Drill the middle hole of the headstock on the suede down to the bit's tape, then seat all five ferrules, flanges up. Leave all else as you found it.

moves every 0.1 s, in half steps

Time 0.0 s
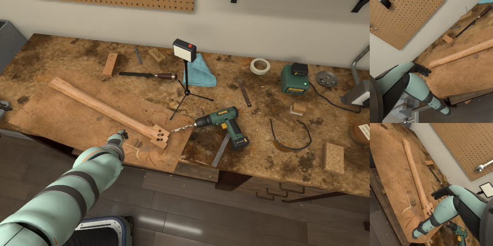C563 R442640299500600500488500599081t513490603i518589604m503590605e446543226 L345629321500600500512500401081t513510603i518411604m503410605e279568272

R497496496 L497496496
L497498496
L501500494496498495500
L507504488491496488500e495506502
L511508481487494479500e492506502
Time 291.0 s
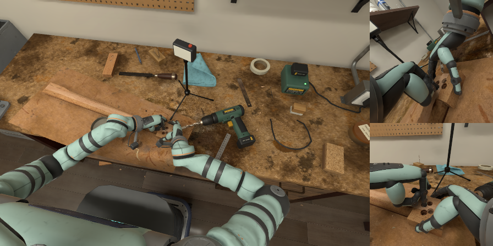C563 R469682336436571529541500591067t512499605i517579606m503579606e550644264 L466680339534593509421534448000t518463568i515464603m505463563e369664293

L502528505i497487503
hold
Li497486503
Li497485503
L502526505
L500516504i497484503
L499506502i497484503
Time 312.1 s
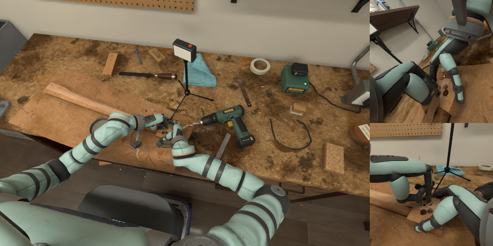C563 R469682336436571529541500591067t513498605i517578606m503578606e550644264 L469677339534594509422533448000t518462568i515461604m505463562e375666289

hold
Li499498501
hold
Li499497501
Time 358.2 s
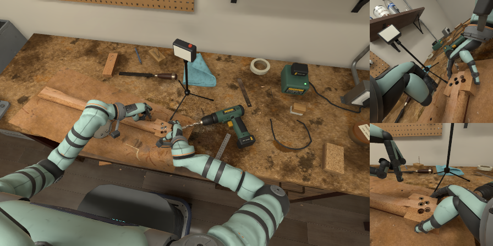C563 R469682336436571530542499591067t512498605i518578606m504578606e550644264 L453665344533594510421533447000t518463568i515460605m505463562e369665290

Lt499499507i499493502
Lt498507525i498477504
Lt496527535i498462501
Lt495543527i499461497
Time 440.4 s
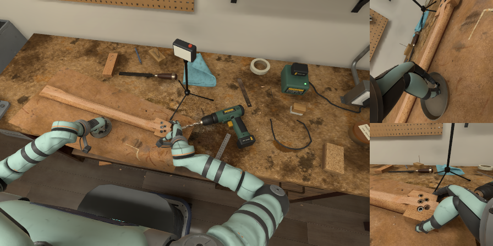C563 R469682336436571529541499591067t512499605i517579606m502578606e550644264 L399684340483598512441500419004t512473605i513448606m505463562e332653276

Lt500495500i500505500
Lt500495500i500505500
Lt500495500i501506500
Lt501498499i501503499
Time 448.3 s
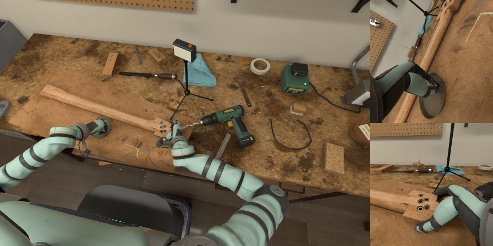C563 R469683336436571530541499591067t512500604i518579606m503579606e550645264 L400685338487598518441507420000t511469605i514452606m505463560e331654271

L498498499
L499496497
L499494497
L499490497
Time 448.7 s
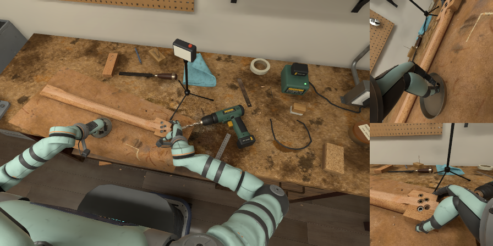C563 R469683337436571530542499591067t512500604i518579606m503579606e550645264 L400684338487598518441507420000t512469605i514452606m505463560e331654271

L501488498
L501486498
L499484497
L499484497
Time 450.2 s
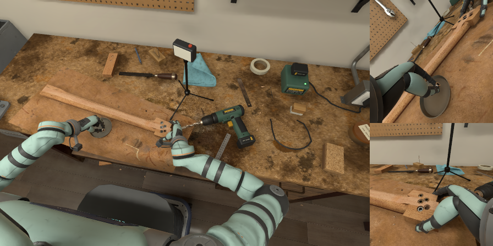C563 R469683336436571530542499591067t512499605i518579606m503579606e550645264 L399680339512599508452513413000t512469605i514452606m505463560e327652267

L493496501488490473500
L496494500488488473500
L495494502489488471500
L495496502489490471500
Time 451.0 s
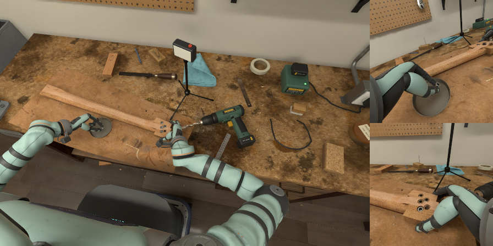C563 R469683336436571530542499591067t512499605i518579606m503579606e550645264 L398678339554584496473513404000t512469605i514452606m505463560e325651259

L496498500489490471500
L496498500489488471500
L494496499489490471500
L494496499489490471500
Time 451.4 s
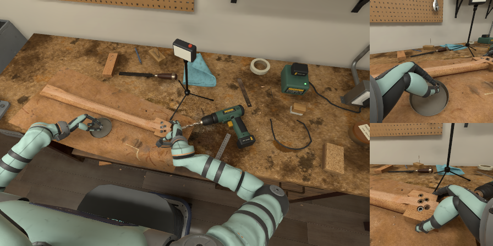C563 R469683336436571530542499591067t512499605i518579606m503579606e550645264 L397678340571570494483509402000t512469605i514452606m505463560e325652256

L497498498488488473500e510514483
L497498498488488473500
L496496500489490471500
L498496499490490474500
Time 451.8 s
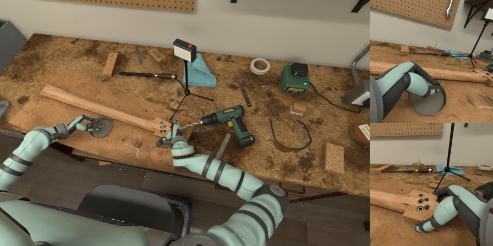C563 R469683336436571530542499591067t512499605i518579606m503579606e550645264 L397677340586552495493502400000t512469605i514452606m505463560e327654252

L499498497493494484500
L499498497498498495500
hold
hold
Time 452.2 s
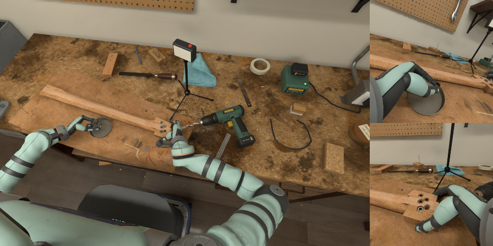C563 R469683336436571530541499591067t512499605i518579606m503579606e550645264 L396677340589545496496500400000t512469605i514452606m505463560e329655250

hold
Rt503526499m501492499 L528488495
L557480493
L567480492e526520515
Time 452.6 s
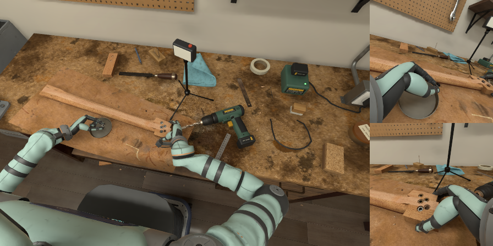C563 R469683336436571530541499591067t512500605i518579606m503579606e550645264 L402676340589545496496500400000t512469605i514452606m505463560e330656252

L566480493e534528512
L568484493e542532512
L569488491e549536511
L571492492e557536509
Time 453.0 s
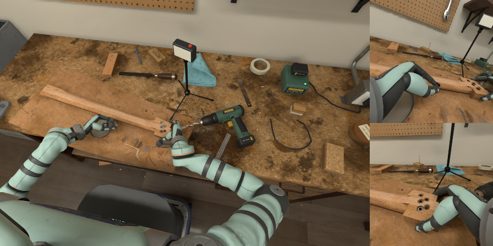C563 R469683336436571529541499591067t512500604i518579606m503579606e550645264 L418673339589545496496500400000t512469605i514452606m505463560e339663255

L573496493e561536509
L574496491e565534507
L574496491e568530506
L574498491e570526505
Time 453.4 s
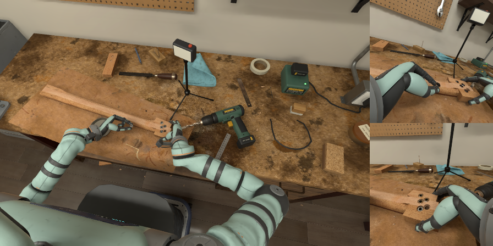C563 R469683336436571529541499591067t512500604i518579606m503579606e550645264 L434672338589545496496500400000t512469605i514452606m505463560e353671257

L574498491e571522503
L574496491
L574496491e556512511
L567500492e534504521
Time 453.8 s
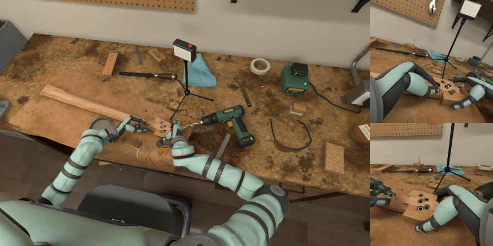C563 R469683336436571529541499591067t512500604i518579606m503579606e550645264 L451673336589546496496500400000t512469605i514452606m505463560e368675258

L558500494e518500529
L544502495e510498526
L531506494e504498521
L524508495e502498517
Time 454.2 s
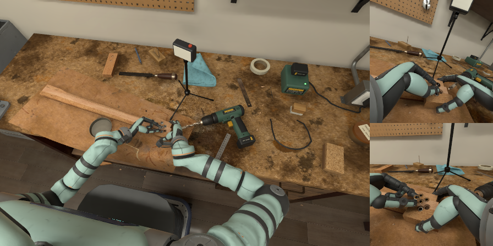C563 R469683336436571529541499591067t512500604i518579606m503579606e550644264 L462674336589546497496500400000t512469605i514452606m505463560e371674263

L518508496e502500513
L515508497e503500511
L514508496e502500508
L506504497
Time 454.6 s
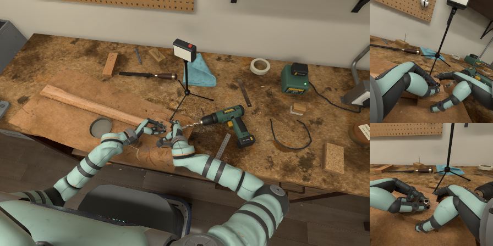C563 R469683336436571529541499591067t512500604i518579606m503579606e550645264 L466676335589545496496500400000t512469605i514453606m505463560e372674266

L502500497
Rt501526500
hold
Lt500499500
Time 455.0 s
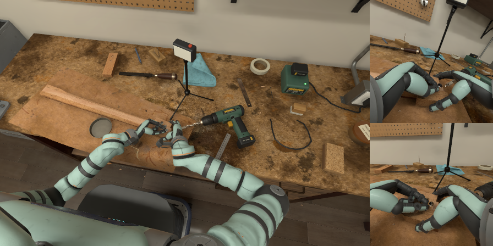C563 R469683336436571530541499591067t512499605i518579606m503579606e550645264 L466677335589546496496500400000t513467604i514455605m505463560e372674266

hold
hold
L496498500i500501500
L493498501
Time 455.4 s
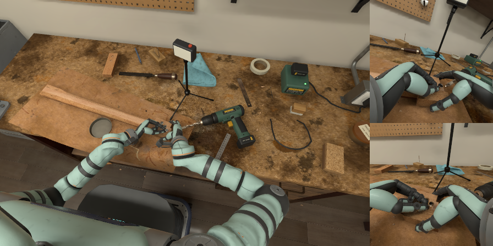C563 R469683336436571530541499591067t512499605i518579606m503579606e550645264 L466677335589546496496500400000t513466604i514455605m505463560e372674266

L493500501t500499500
L493500501
L491502500i500502499
L491502500t500499499
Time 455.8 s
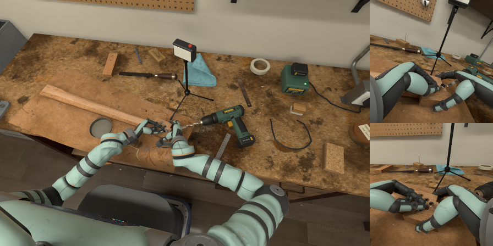C563 R469683336436571530541499591067t512499605i517579606m503579606e550645264 L464678336589545496496500400000t514466604i514456605m505463560e370674266

L494502499
L497502498
L499504497t499498500
L499504497
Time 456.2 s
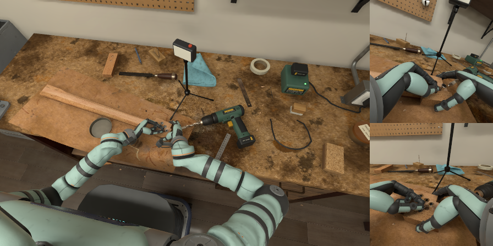C563 R469683336436571530542499591067t511499605i517579606m503579606e550645264 L464678336589545497496500400000t513466604i514456605m505463560e370674266

hold
hold
hold
L499500497
L499496497t499503500i499497501
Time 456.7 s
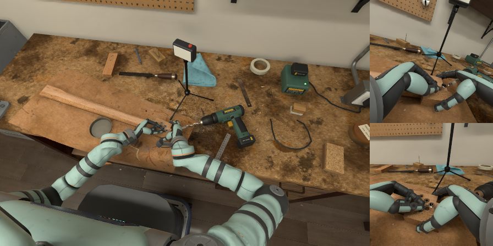C563 R469683336436571530542499591067t510499605i517579606m504579605e550645264 L464678336589545496496500400000t513466604i514456605m505463560e370674266

L499492497t499508500i499492501m500500502
L498490499t500510500i499490500
Rt504526499m500491499 L498488499t500510500i499490500
L499488497t500508500i499495500
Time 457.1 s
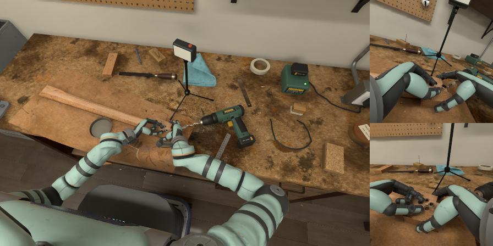C563 R469683336436571530541499591067t511499605i517579606m504579605e550645264 L464677336589546496496500400007t513474604i513447605m505463562e370674266

L499490497t500503500
L499492497
R499496497 Lt500499500
hold
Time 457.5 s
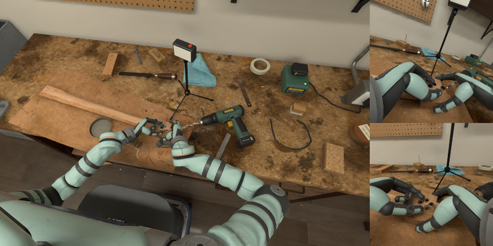C563 R469683336436571530541499591067t511499604i517579606m504579605e550645264 L464676336589545496496500400010t513477604i512445605m505463562e370674266

hold
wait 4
L504498497502510505500
L509498496502518513500
L511500497503518515500
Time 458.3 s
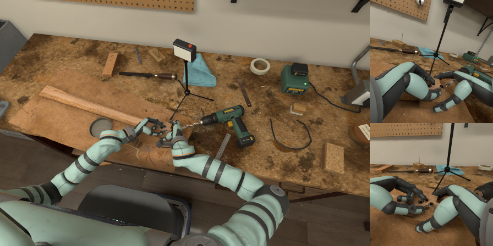C563 R469683336436571530541499591067t511499604i517579606m504579605e550645264 L465676335586550491489500401010t513477604i512445605m505463562e368673271

L510500499501518514500
Rt504527500m499491500 L509498496501514510500
L507498495501508507500
L507498495
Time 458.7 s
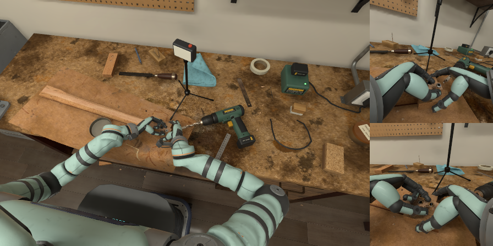C563 R469683336436571530541499591067t512499605i517579606m503579605e550645264 L467677335580557483479500402010t513477604i512445605m505463562e367670279

L507498495
L507498495
L506498497
L504498497
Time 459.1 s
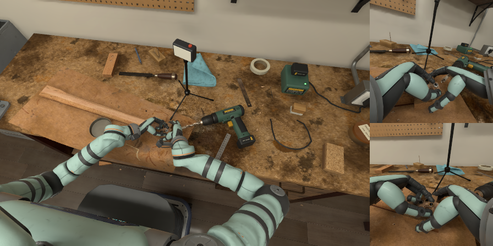C563 R469683336436571530541499591067t512499605i517579606m503579605e550645264 L469677334580557483479500402010t513477604i512445605m505463562e369670279

hold
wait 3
Lt500496500i501505500
L498498499
Lt500496500i501506500
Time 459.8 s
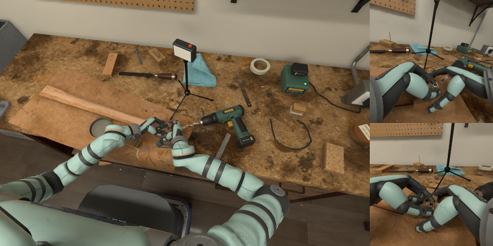C563 R469683336436571530541499591067t512499605i517579606m503579605e550645264 L469677334580557483479500402006t513474604i513448606m505463562e369670279

Lt499496500i500505500
Lt499496500i500505500
Lt499500500i500503500
Lt500498499i501503499m500500499
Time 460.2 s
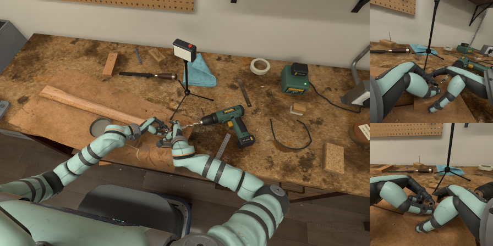C563 R469683336436571530541499591067t512499605i517579606m503579605e550645264 L469677334580557483479500402002t513472605i513452606m505463562e369670279

L501498498t500497499i501504499
Lm500500498
hold
hold
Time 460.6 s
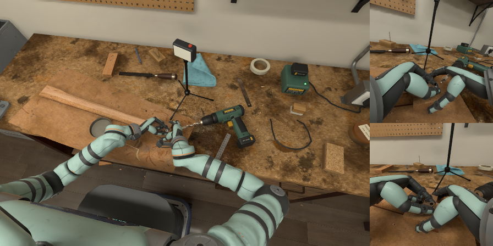C563 R469683336436571530541499591067t512499605i517579606m503579605e550645264 L469677335580557483479500402001t513472604i514453606m505463560e369670279

hold
hold
Ri501481500
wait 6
L497496498
hold
L493494501
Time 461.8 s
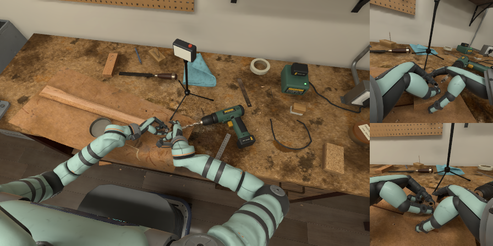C563 R469683336436571530541499591067t512499605i517579606m503579605e550645264 L469677335580557483479500402001t513472604i514453606m505463560e369670279

L490494501
L490496501
L492498502
L496500500
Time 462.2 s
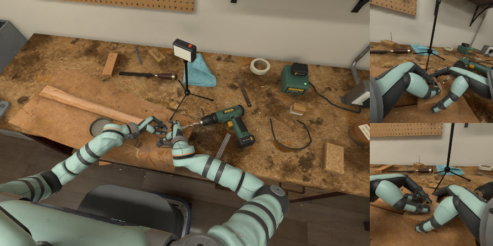C563 R469683336436571530541499591067t512499605i517579606m503579605e550645264 L467677335580557483479500402001t513472604i514453606m505463560e367670280

L497502498
L499502497
L499502497
hold
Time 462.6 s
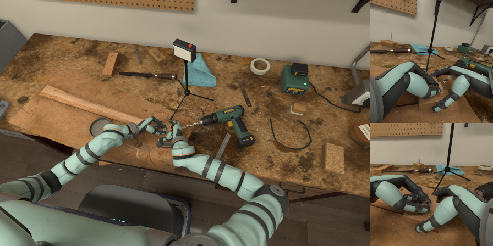C563 R469683336436571530541499591067t511499605i517579606m503579606e550645264 L467678335580557483479500402001t514472604i514453606m505463560e367670279

hold
L499500497502502501500
hold
L499500497500500500500
hold
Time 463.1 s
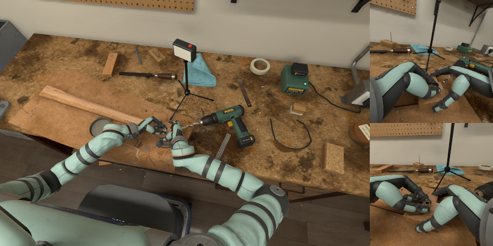C563 R469683336436571530541499591067t511499605i517579606m503579606e550645264 L467678335580557482479500402001t514472604i514453606m505463560e367670280

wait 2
L499498497t500499500i500501500
Lt500501500i500499500
hold
Lt500502500i500498500
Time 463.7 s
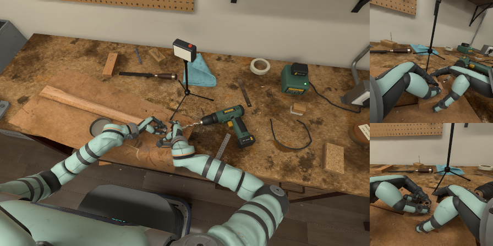C563 R469683336436571530541499591067t511499605i517579606m503579606e550645264 L467678335580557482479500402002t514473605i514453606m505463560e367670280

Lt500503500i500497500
Lt499505500i499494500
Lt499507500i499489500m500500501
Lt498507500i498489500m500500502
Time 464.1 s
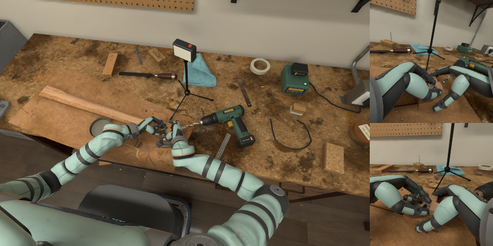C563 R469683336436571530541499591067t511499605i517579606m503579606e550645264 L467678335580557482478500402010t514478604i514447605m505463561e367670280

Lt498506500i498491499
Lt497504500i498493500
Lt498500500i499495500
Lt500490498i501505499
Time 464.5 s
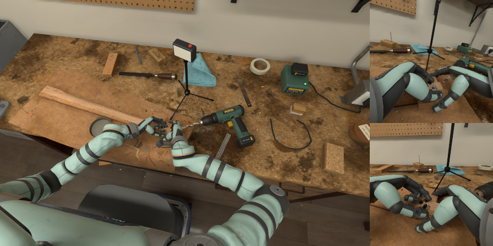C563 R469683336436571530541499591067t511499605i517579606m503579606e550645264 L467678335580557482478500402016t514481604i513441605m505463562e367670280

Lt502470490i504525491m500500498
Lt505456475i508541476m500500497
L498492499t506458469i508537471
L498490499t503471479i506526480m500500497
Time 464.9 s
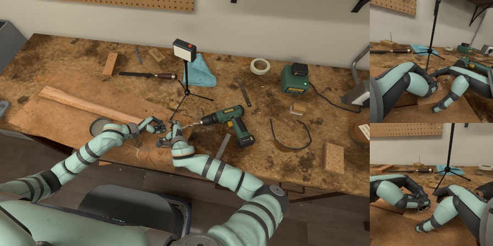C563 R469683336436571530541499591067t512499605i518579606m503579606e550645264 L467677335580557482478500402000t520460599i515460599m506463559e367670280

L498486499502502501500t494517506i498485506m500500503
L499482497503502502500m500501503
L499482497509506505500i498486505
L499484497513510510500t496508501m500500501
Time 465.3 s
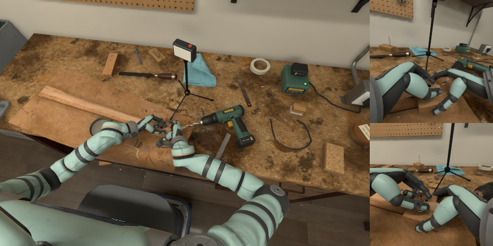C563 R469683336436571530541499591067t512499605i518579606m503579606e550645264 L467674335578561482475504403008t514476605i513445605m506464562e367669282

L499484497518514513500
L501484498523516515500
L502486497525518516500
L502488497524520518500
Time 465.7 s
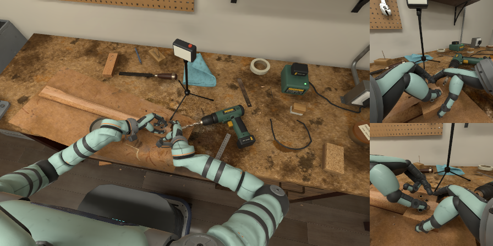C563 R469683336436571530541499591067t512499605i518579606m503579606e550645264 L467672335567572485462516409010t513477604i513445605m506464562e365665288

L502490497524520518500
L502490497525520516500
L502492497525520516500
L502494497525518516500
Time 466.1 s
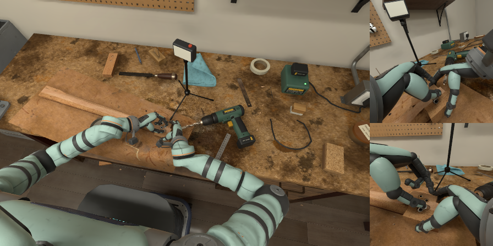C563 R469683336436571530541499591067t512499605i518579606m503579606e550645264 L468672335555583490446526420010t513477604i513445605m506464562e363661296

L501496494524518518500
L501496494524520518500
L502496497525520516500
L502498497525518516500
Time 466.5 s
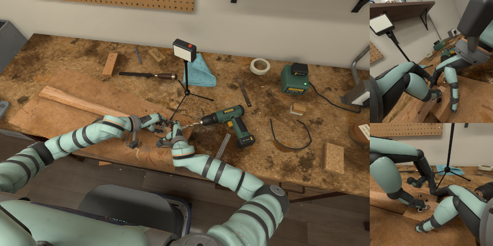C563 R469683336436571530541499591067t512499605i518579606m503579606e550645264 L468672335542591500431532435010t513477604i513445605m506464562e363656302

L503498495524518518500
L501498494524518518500
L500498496516514512500
hold
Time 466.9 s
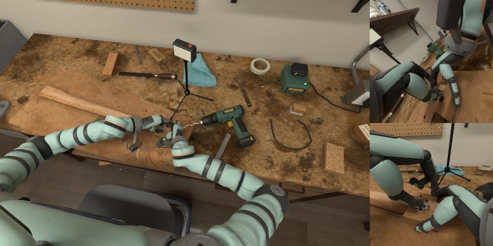C563 R469683336436571530541499591067t512499605i518579606m503579606e550645264 L468672335533594509421533448010t513477604i513445605m506464562e363652306

hold
hold
Lt507496501i500494501m500500503
Lt529483495i500474499m499495521
Lt541468483i503451489m497464542
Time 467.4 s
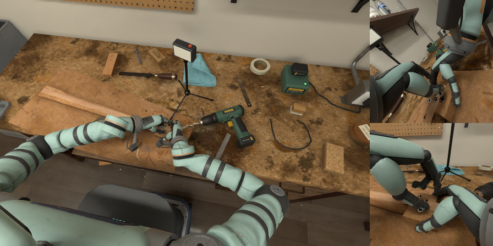C563 R469683336436571530541499591067t512499605i518579606m503579606e550645264 L468672335533594509421532448010t532468603i513428606m506462577e363652306

Lt534455470i507448479m496420528
Lt508451462m496420504
Rt502528499i499483500m501491499 Lt499457465i507484487m503448485
Lt500476476i504493494
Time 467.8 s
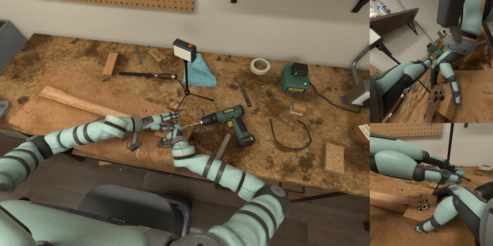C563 R469683336436570530541499591067t511499605i517579606m503579606e551645263 L468672335533594509421532448024t552418567i521384586m502379593e363652306

Lt497496497i500502503
Lt499510507i494525518m500522510
Lt491521510i492554523m500566508
Lt481531506i494563515m502581476
